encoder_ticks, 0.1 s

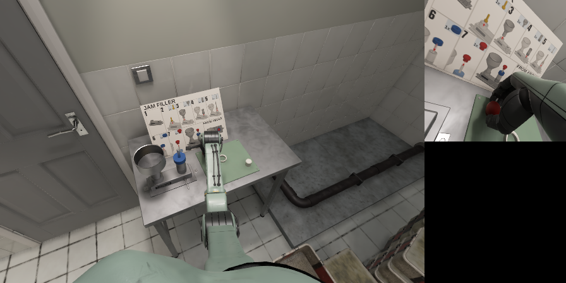R joints -49 30 70 1 -63 -2, 526 540 47, 0 0 -100, 64 77 0, 30, tips 19 31 148, 31 79 150, 8 81 149, -13 48 74. Torso joints 694. Base. Head 45 48. Camera 86 56 853, 48 47 -74, 70 -71 0
1496,2385,2848,2062,1335,2023,30,19,31,148,31,79,150,8,81,149,-13,48,74,694,0,0,2048,2556,2593

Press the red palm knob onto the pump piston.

1493,2387,2909,2060,1272,2027,15,22,61,139,29,64,145,7,66,144,-13,49,71,694,0,0,2048,2555,2593
